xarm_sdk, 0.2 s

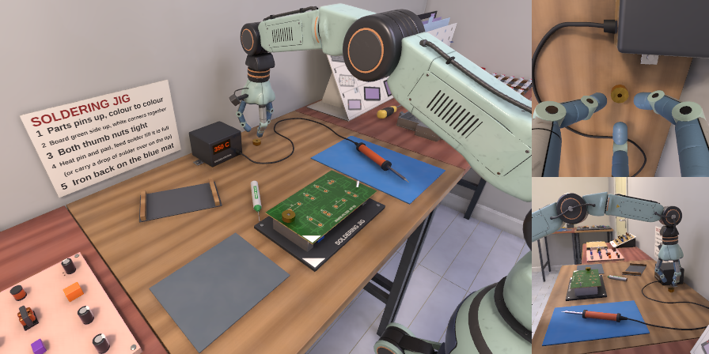R 658 -131 876, 8 -1 -100, 85 -52 8, 36, tips 0 -26 146, 23 13 146, -22 13 146. Base. Camera 81 491 1269, 55 -62 -56, -76 -65 -2
arm.set_servo_cartesian([658.5, -130.9, 876.4, 175.6, -2.0, 58.9])
arm.set_gripper_position(213)
arm.move_thumb(0.0, -25.9, 146.4)
arm.move_index(22.6, 12.8, 146.4)
arm.move_middle(-22.2, 12.7, 146.4)
base.move(0.0, 0.0, 0.0)

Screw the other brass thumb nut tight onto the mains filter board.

arm.set_servo_cartesian([659.3, -130.4, 869.4, 175.6, -2.0, 61.4])
arm.set_gripper_position(215)
arm.move_thumb(0.0, -26.7, 145.6)
arm.move_index(22.8, 12.5, 146.2)
arm.move_middle(-22.7, 13.3, 146.3)
base.move(0.1, 0.0, 0.0)
